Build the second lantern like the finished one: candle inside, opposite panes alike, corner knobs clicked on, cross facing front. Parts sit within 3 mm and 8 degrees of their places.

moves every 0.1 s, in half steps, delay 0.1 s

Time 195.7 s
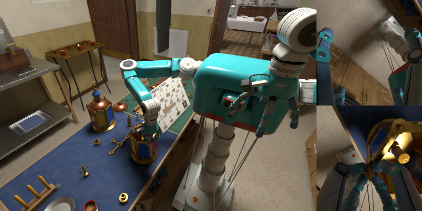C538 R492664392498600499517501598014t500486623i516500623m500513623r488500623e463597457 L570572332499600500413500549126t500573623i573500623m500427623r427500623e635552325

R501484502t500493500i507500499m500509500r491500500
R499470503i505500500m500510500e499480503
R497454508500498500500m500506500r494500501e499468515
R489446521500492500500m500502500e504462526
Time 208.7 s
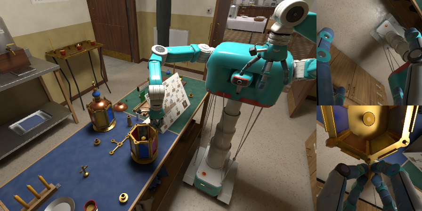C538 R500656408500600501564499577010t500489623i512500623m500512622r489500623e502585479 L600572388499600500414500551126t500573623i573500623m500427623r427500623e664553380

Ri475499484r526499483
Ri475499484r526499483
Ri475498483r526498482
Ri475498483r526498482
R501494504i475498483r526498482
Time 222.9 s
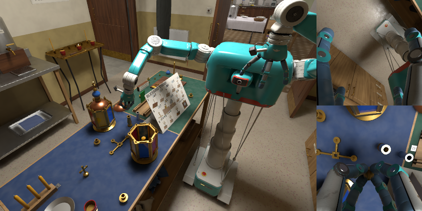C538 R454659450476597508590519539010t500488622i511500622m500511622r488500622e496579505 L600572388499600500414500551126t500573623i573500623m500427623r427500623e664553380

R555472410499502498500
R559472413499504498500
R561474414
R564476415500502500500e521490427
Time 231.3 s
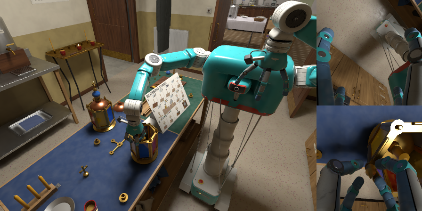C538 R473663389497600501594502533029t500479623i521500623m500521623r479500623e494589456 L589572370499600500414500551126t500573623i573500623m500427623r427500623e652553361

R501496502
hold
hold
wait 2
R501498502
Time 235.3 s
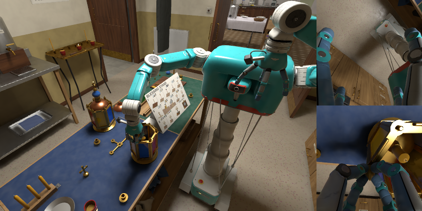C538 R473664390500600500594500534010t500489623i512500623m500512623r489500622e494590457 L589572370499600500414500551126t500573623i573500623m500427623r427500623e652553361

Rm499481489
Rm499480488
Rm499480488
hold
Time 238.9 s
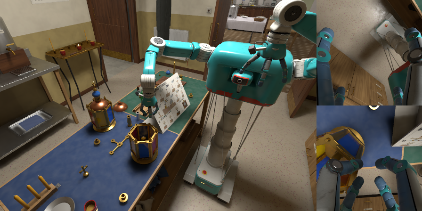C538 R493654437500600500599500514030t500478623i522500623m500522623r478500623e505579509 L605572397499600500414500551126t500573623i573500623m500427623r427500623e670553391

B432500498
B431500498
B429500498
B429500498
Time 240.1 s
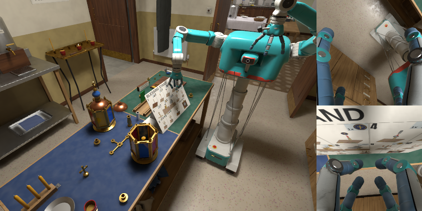C538 R535653509500600500599500512030t500478623i522500623m500522623r478500623e546579577 L646572467499600500415500552126t500573623i573500623m500427623r427500623e710553457

B468500501
B476500501
B484500500
B492500500
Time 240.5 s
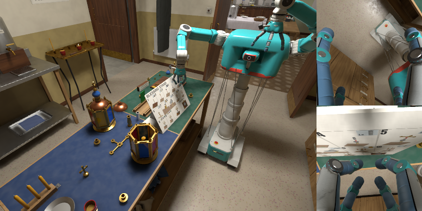C538 R543653522500600500599500512030t500478623i522500623m500522623r478500623e554579591 L654572481499600499415500553126t500573623i573500623m500427623r427500623e718553471

hold
hold
hold
hold
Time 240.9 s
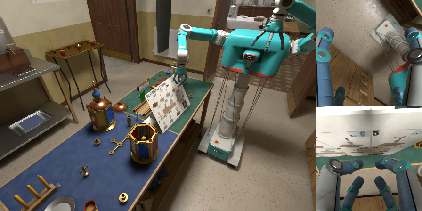C538 R543654523500600500599500512030t500478623i522500623m500522623r478500623e555579592 L655572481499600500415500553126t500573623i573500623m500427623r427500623e718553472

R517498515
R531502531
R548506552
R561508569
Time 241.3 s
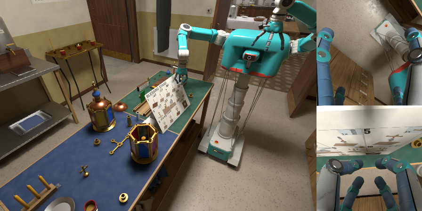C538 R548654527500600500599500512030t500478623i522500623m500522623r478500623e554577598 L655572481499600500415500553126t500573623i573500623m500427623r427500623e718553471

R568508581
R564510589
R549512595500498500500
R530512600
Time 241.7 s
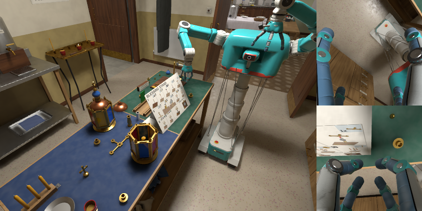C538 R561657545500600500599500512030t500478623i522500623m500522623r478500623e555575615 L655572481499600500415500553126t500573623i573500623m500427623r427500623e718553471

R495514598
R466524590
R459554565
R466582539
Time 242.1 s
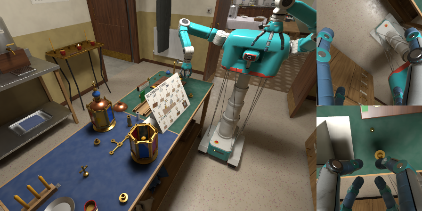C538 R559661563500600500599500513030t500478623i522500623m500522623r478500623e558575629 L655572481499600500415500553126t500573623i573500623m500427623r427500623e718553471

R478600521e485524472
R487602511e481534462
R494598507e481540456
R498592505e483548457
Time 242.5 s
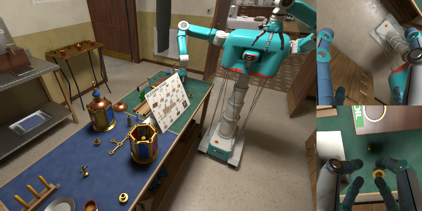C538 R553684569500600500599500513030t500478623i522500623m500522623r478500623e555583622 L655572481499600500415499553126t500573623i573500623m500427623r427500623e718553471

R501570502e488540464
R502546499
R500520500
R501504502
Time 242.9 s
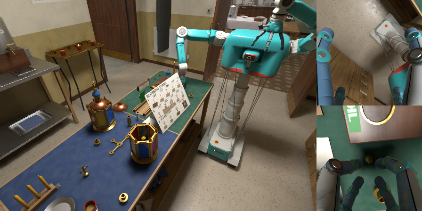C538 R553698569500600500599500513030t500478623i522500623m500522623r478500623e553589617 L655572481499600500415500553126t500573623i573500623m500427623r427500623e718553471

hold
hold
R502514499
R501532497
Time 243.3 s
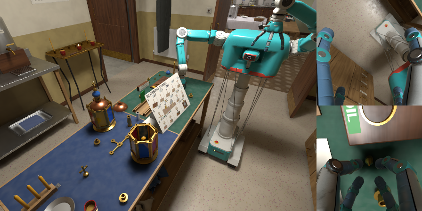C538 R553700569500600500599500513030t500478623i522500623m500522623r478500623e553590616 L655572481499600500415500553126t500573623i573500623m500427623r427500623e718553471

R502536499
R502530499
R503526501
R501518502
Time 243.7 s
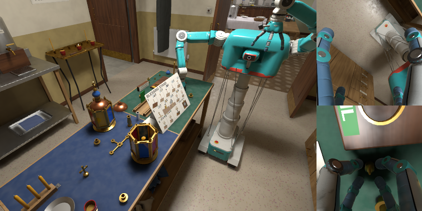C538 R553707569500600500599500513030t500478623i522500623m500522623r478500623e552595613 L655572481499600500415500553126t500573623i573500623m500427623r427500623e718553471

R501508502
hold
R500498500
hold
Rt500503501i496500500m500495500r504500500
Rt500504501i495500500r505500500
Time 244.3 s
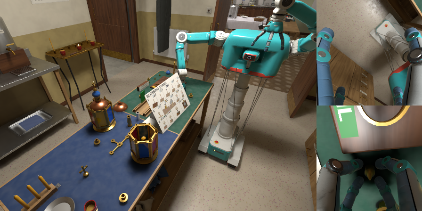C538 R553709569500600500599500513030t500478623i522500623m500521623r478500623e552597612 L655572481499600500415500553126t500573623i573500623m500427623r427500623e718553471

Rt500504500i495500500m500494500r505500500
Rt500506500i495500500m500494500r505500500
Rt500506500i495500500m500494500r505500500
Rt500505500i495500500m500494500r505500500
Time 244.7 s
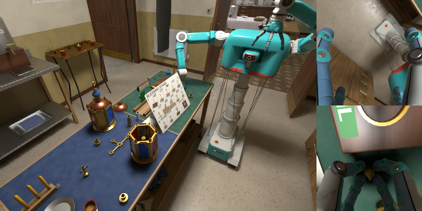C538 R553709569500600500599500513016t500485623i516500623m500514624r485500623e552597612 L655572481499600500415500553126t500573623i573500623m500427623r427500623e718553471

Rt500506500i494500500m500494500r506500500
Rt500501499i499500499m500499499r506500499
Rt500504498i494500497m500493497r505500498
R501498502t500511494i484500491m500483490r514500492
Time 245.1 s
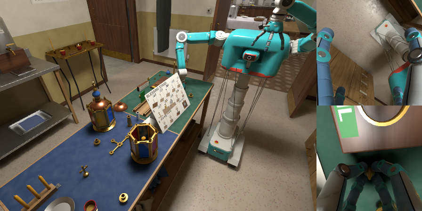C538 R553709569500600500599500513013t500486624i514500624m500513624r488500624e552596612 L655572481499600500415500553126t500573623i573500623m500427623r427500623e718553471

Rt500515492i479500488m500478487r518500488
hold
R501496502m500480488
R501486502r516500490
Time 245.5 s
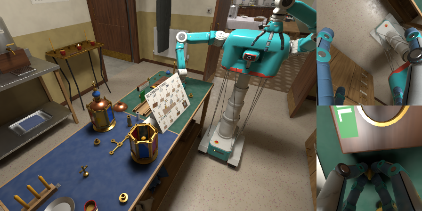C538 R553709569500600500599500513010t500488623i513500623m500511623r489500623e552596612 L655572481499600500415500553126t500573623i573500623m500427623r427500623e718553471

R501474502
R502458499
R502442499
R501420502
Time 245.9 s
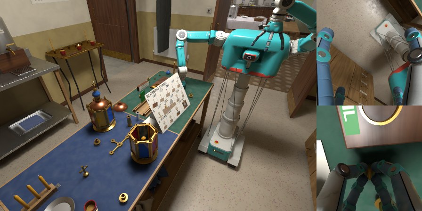C538 R553700569500600500599500513010t500488623i513500623m500511623r489500623e553591616 L655572481499600500415500553126t500573623i573500623m500427623r427500623e718553471

R503402501
R504392499t500515492i479500488m501480488r517500490
R505392496t500516490i477500485m501477485r520500487
R509394490t500518488i475500483m501475483r522500485
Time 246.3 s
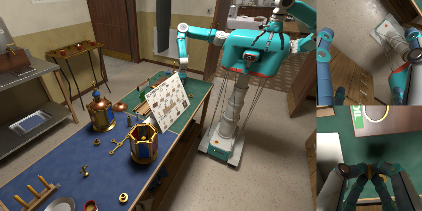C538 R554681569500600500599500513010t500488623i513500623m500511623r489500623e555583624 L655572481499600500415500553126t500573623i573500623m500427623r427500623e718553471

R515398483499498498500i474500482m501474482r523500484
R528410466499496498500m501474482r523500485e507470497
R537428445500496500500m501474482e495480470
R534454422501494502500t500516491i477500486m501477486r519500488e484494436
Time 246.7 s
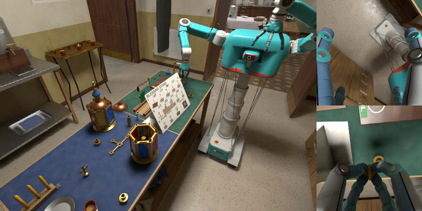C538 R559659561500600499599500515010t500488623i513500623m500511623r490500622e558574627 L655572481499600500415500553126t500573623i573500623m500427623r427500623e718553471

R524480407502492499500t500513493i481500489m501481489r516500491
R502488399500490500500m501481489
R481488400500490500500m501481489
R463486403500490500500m501481489
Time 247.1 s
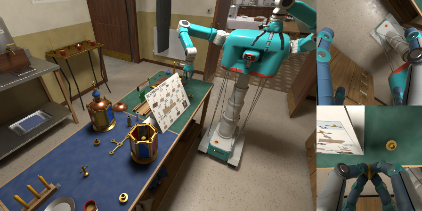C538 R561657543500600500598500521010t500488623i513500623m500511623r489500623e555575612 L655572481499600500415500553126t500573623i573500623m500427623r427500623e718553471

R454486408500490500500m502481489
R447488411500490500500m502481489
R444488415500490500500m502481489e510516419
R444488421498492501500t500515492i479499488m502480488r517499490e514514420
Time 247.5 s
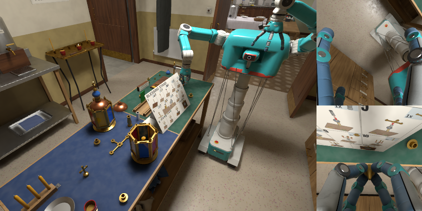C538 R549654520501600501596499529010t500488623i513500623m500511623r489500623e555579589 L655572481499600500415500553126t500573623i573500623m500427623r427500623e718553471

R446488431499492503500t500516491i477499486m502477486r520499488
R457490450t500518489i475499483m502475483r522499485
R473494468498496501500i474499482m502474482r523499484
R486496486t501516491i477499486m502478486r519499488
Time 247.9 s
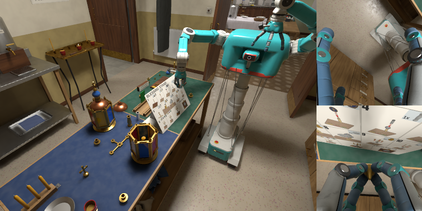C538 R540653507500600501594500534010t500488623i513500623m500511623r490500622e559583576 L655572481499600500415500553126t500573623i573500623m500427623r427500623e718553471

Rt501514492i481499489m502481489r515499491
Ri480499489m502481489r515499491
R501496502i480499489m502481489r515499491
Ri480499489m502481489r516499491
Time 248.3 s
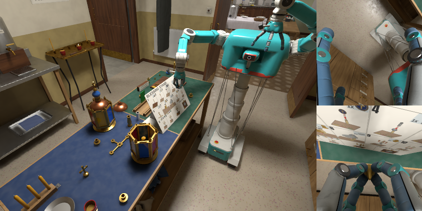C538 R540653507500600500594500534010t500488623i513500623m500511623r489500623e559583575 L655572481499600500415500553126t500573623i573500623m500427623r427500623e718553471

Ri480499488m502481489r516499491 B504500500
Rt501514492i480499488m502481489r516499491 B513500500
R499498498t501514492i480499488m503481489r516499491 B524500500
Rt501514492i480499488m503481489r516499491 B533500500
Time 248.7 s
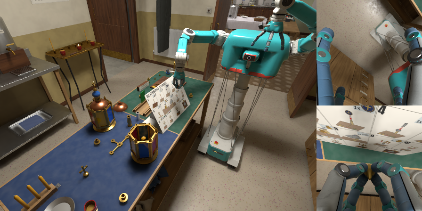C538 R537652502500600500594500534010t500488623i513500623m500511624r489500623e556583570 L652572477499600499415500553126t500573623i573500623m500427623r427500623e715553466

Rt501514492i480499488m503481489r516499491 B541500500
Rt501514492i480499488m503481489r516499491 B549500500
Rt501514492i480499488m503481489r516499491 B556500501
Rt501514492i480499488m503481489r516499491 B562500501
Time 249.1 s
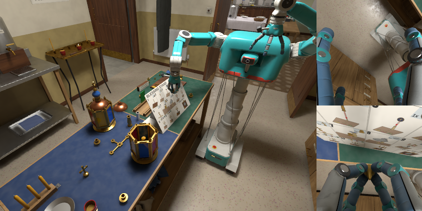C538 R528652487500600500594500534010t500488623i513500623m500511624r489500623e548583558 L643572462499600499415500553126t500573623i573500623m500427623r427500623e707553454

Rt501514492i480499488m503481489r516499491 B566500501
Rt501514492i480499488m503481489r516499491 B568500501
Rt501514492i480499488m503481489r516499491 B568500501
Rt501514492i480499488m503481489r515499491 B568500501
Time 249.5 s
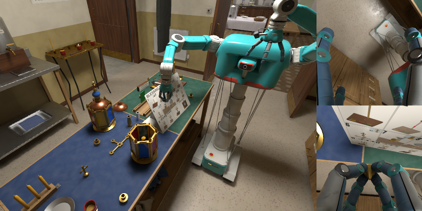C538 R511653459500600500594500534010t500488623i513500623m500511624r489500623e530583528 L625572434499600500415500553126t500573623i573500623m500427623r427500623e689553424

Rt501514492i480499488m503481489r515499491 B566500501
Rt501514492i480499488m503481489r515499491 B561500501
Rt501514492i480499488m503481489r515499491 B555500501
Rt501514492i480499488m503481489r515499491 B548500501
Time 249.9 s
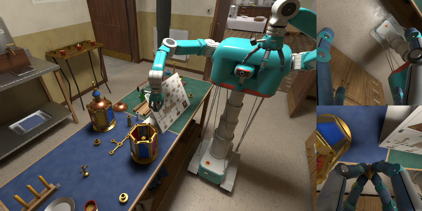C538 R496653436500600500594500534010t500488623i513500623m500511624r489500623e516583505 L611573410499600500415500552126t500573623i573500623m500427623r427500623e675553402

Rt501514492i479499488m503481489r515499491 B541501500
Rt501514492i479499488m503481489r515499492 B532501500
Rt501514492i479499488m503481489r515499492 B522501498
Rt501514492i479499488m503481489r515499492 B512501497
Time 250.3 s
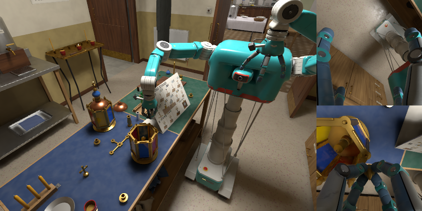C538 R489653423500600500594500535010t500488623i513500623m500511624r489500623e508583492 L604573398499600500415500552126t500573623i573500623m500427623r427500623e668553390

Rt501514492i479499488m503481489r515499491
Rt501514492i479499488m503481489r515499491
Rt501514492i479499487m503481489r515499491
Rt501514492i479499487m503481489r515499491
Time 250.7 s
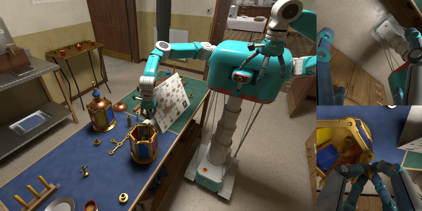C538 R489652423500600500594500535010t500488623i513500623m500511624r489500623e508583492 L604572398499600500415500552126t500573623i573500623m500427623r427500623e667553389

Rt501514492i479499487m503481489r515499491
Rt501514492i479499488m503481489r515498492
Rt501514492i479499488m503481489r515498492
Rt501514492i479499487m503481489r515498492
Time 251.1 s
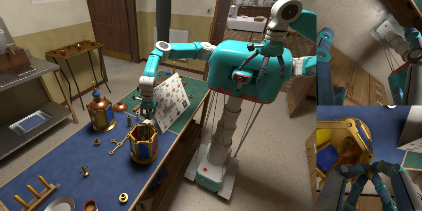C538 R489653423500600500594500534010t500488623i513500623m500511624r489500623e508583492 L604572398499600500415500552126t500573623i573500623m500427623r427500623e667553389

Rt501514492i479499487m503481489r515498491
Rt501514492i479498487m503481489r515498491
R501504502t501514492i479498487m503481489r515498491
R503516503503500501500t501514492i479498487m503481489r515498492
